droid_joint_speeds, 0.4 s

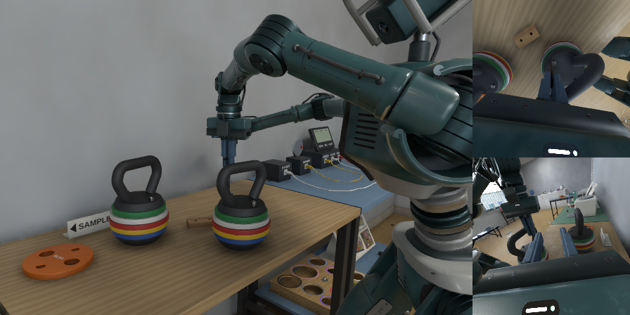R joints 80 77 -97 81 5 72 -108, 476 -326 264, 25 97 -1, 97 -25 0, 34. L joints 115 -19 -115 61 -51 76 144, 426 -155 213, -2 1 -100, -96 26 2, 6. Torso joints 375. Base. Camera 304 751 412, 11 -97 -20, -99 -12 3

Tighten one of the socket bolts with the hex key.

[0.00, 0.00, 0.00, -0.01, 0.00, 0.00, 0.00, 0.69, -0.02, -0.01, -0.02, 0.05, -0.02, -0.05, 0.04, 1.00, 0.000, 0.000, 0.000, 0.000]
